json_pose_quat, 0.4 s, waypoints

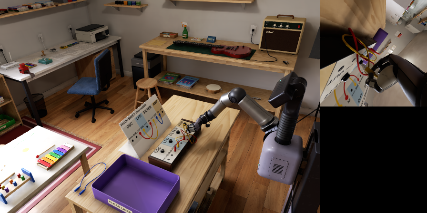R 591 -174 112, 91 25 -32, -26 97 0, 1, tips 15 28 90, 15 46 92, 6 38 53, -8 36 47. Base. Camera 143 1022 1068, 40 -76 -52, -90 -44 -4
{"arm": {"position": [0.591, -0.174, 0.112], "rotation": [0.578, -0.108, 0.805, 0.075], "gripper": 0.001, "thumb": [0.015, 0.028, 0.090], "index": [0.015, 0.046, 0.092], "middle": [0.006, 0.038, 0.053], "ring": [-0.008, 0.036, 0.047]}, "base": [0.000, 0.000, 0.000]}

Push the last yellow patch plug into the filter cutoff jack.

{"arm": {"position": [0.590, -0.171, 0.098], "rotation": [0.590, -0.098, 0.796, 0.092], "gripper": 0.000, "thumb": [0.016, 0.040, 0.084], "index": [0.019, 0.034, 0.084]}}
